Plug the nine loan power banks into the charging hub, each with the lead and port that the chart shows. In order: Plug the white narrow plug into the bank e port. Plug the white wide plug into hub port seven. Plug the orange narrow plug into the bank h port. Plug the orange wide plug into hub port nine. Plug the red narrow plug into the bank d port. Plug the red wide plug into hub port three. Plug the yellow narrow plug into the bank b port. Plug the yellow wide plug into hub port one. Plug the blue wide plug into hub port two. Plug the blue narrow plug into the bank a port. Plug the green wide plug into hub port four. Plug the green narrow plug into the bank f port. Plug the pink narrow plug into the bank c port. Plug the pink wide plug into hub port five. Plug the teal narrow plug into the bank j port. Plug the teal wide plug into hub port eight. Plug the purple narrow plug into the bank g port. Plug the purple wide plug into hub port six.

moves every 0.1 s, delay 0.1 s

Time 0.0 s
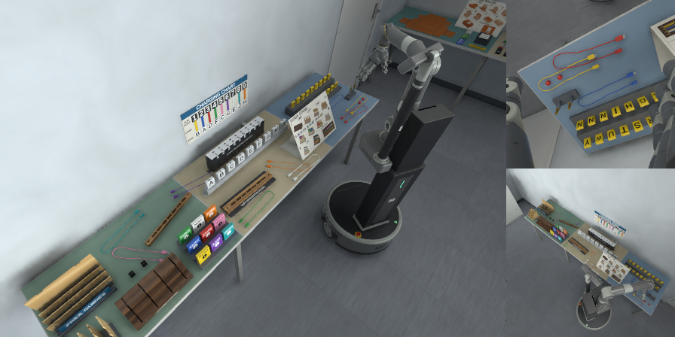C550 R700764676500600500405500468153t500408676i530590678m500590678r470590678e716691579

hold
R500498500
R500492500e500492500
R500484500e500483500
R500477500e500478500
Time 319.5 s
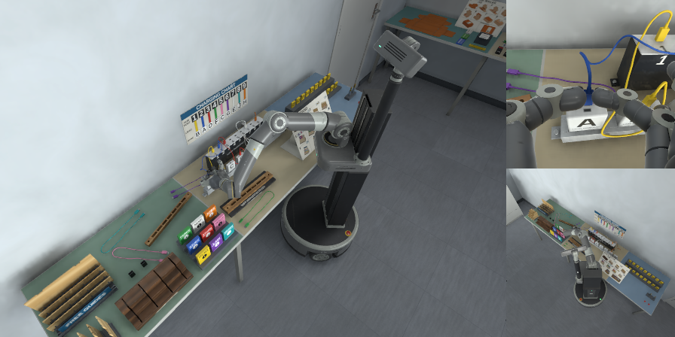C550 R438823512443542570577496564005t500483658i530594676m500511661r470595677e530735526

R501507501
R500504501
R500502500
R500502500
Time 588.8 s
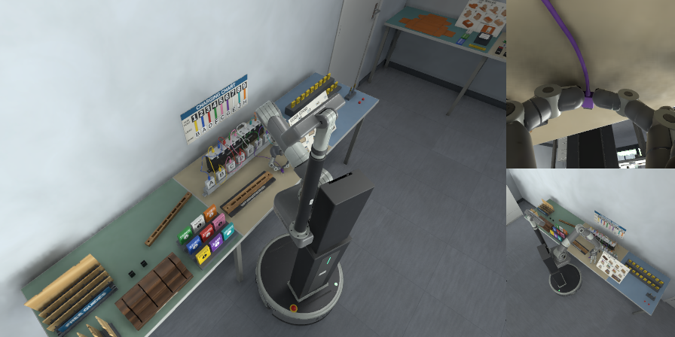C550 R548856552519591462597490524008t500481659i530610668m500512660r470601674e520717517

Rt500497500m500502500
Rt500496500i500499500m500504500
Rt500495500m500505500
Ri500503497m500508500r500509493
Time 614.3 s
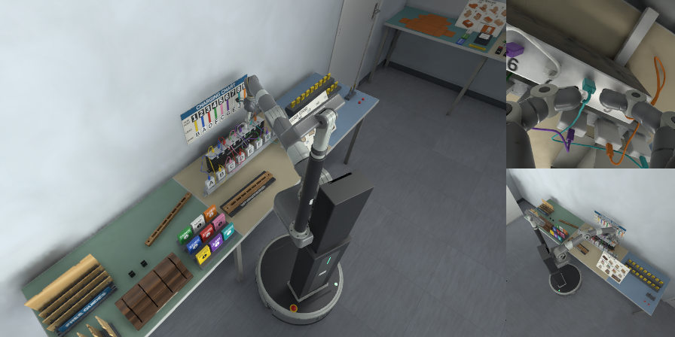C550 R498818628495600501528500596019t500478658i530624657m500520660r470622659e531736534

R499499500
hold
Rt500505500m500495500r500502498
R501501501
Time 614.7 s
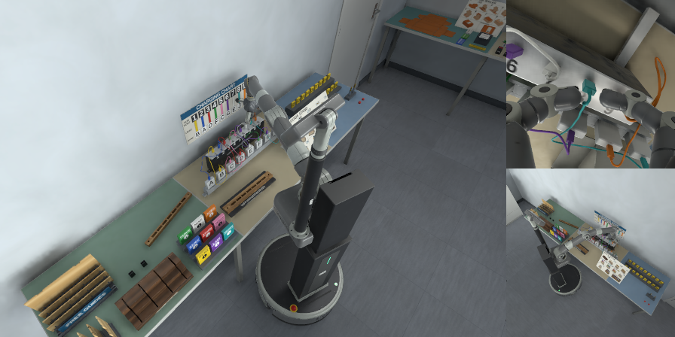C550 R497818628495600501529500596019t500478658i530625657m500520660r470622659e531736534

R501502501t500501499i500500501m500499499
R501504500t500504498i500496503m500494497r500501499
R500506500t500499500i500500501m500499500r500503497
R500506499t500503499i500497502m500494498r500502498
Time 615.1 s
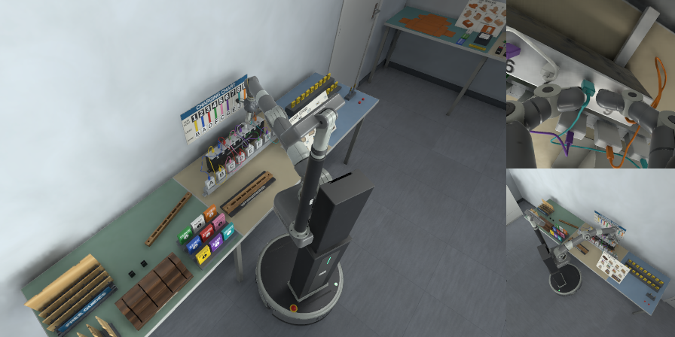C550 R498819628495600501529500596010t500482657i530623658m500515659r470621660e531737534

R501506499t500506497i500495504m500490496r500498501
R502507499t500507497i500492506m500488494r500494505
R502508499t500499502i500498502m500504502r500498502
R501509499t500498504i500506496m500506504r500510491
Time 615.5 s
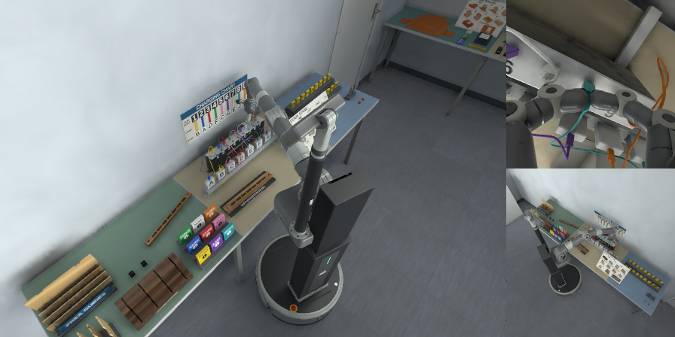C550 R498821628495600502529500596001t500485655i530617662m500509657r470615665e531736534

R501508500t500497504i500507495m500507504r500510491
R501508500t500497505i500505496m500507505r500509492
Rt500496505m500507505r500505496
Rm500508505r500505496
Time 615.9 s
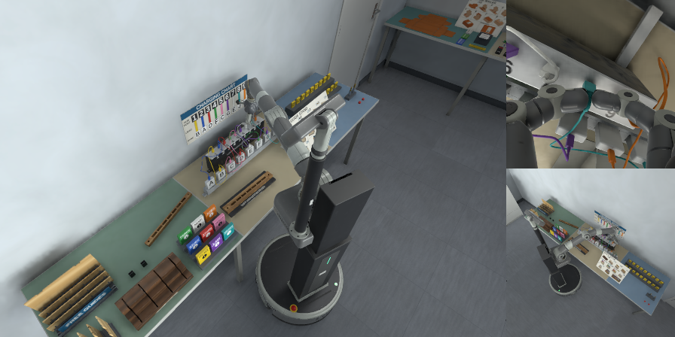C550 R498821627495600502529500596003t500486655i530625657m500511657r470621661e531736534

R501509500499500500500t500495506m500508506
Rt500494506i500501499m500509506
R500507500t500489506m500514506
R500503500t500488506m500515506
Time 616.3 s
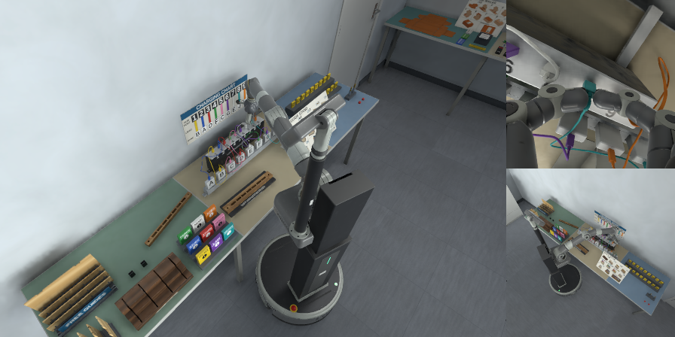C550 R498821627495600502529500596005t500485657i530623658m500513659r470623658e531736534

R500498500t500487505m500514505
R499491499t500488505i500502498m500499498
R499483499t500492503m500494497
R498472497t500502498m500493497
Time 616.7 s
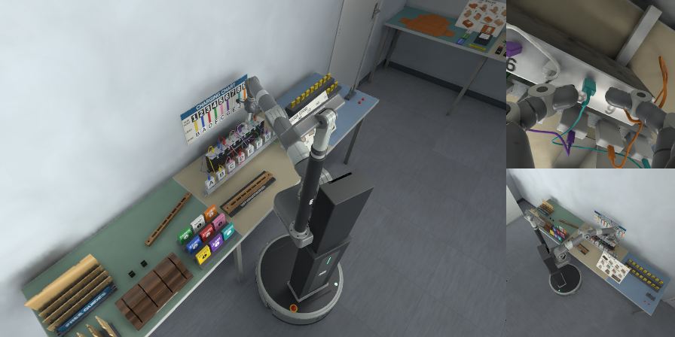C550 R498818627495600501529501596029t500473661i530623659m500525663r470623658e531735534

R494469492t500506497m500496498e494484491
R485473483500499500500t500506497
R475480473500497500500t500504498
R469488465500496500500
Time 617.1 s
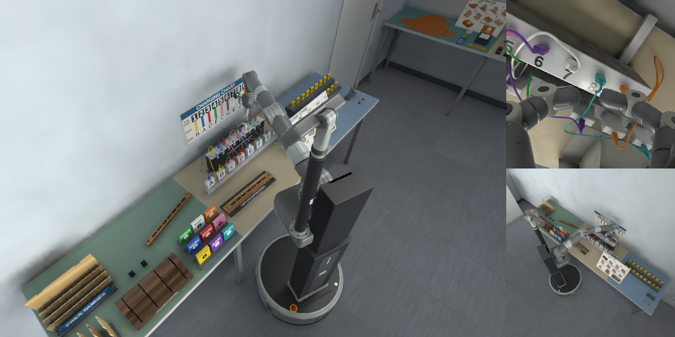C550 R493806622494600501528500596020t500477659i530623659m500520660r470623658e529728529

R466496461500496499500
R465502460499496499500
R468507464499496500500
R476514474
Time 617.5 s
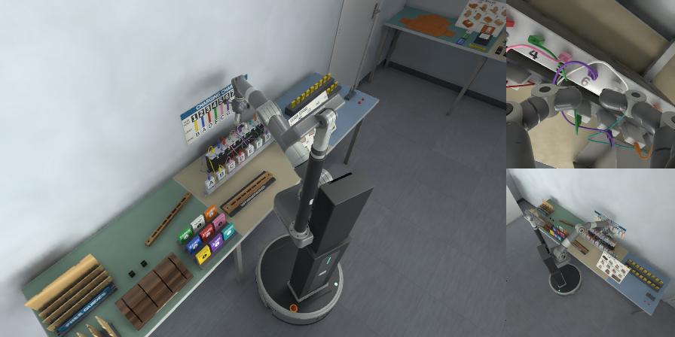C550 R478805605495600501522500598018t500478658i530623659m500520660r470623658e521716517

R485519484500499500500
R493523492
R497522497
R499518499
